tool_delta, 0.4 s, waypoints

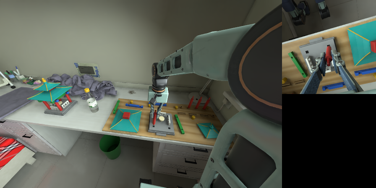R 85 439 384, 0 100 -1, -99 0 15, 18. Base. Camera 589, 0 59 80, 100 0 0

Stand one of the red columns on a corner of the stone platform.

R500499524501500500483 B500500500
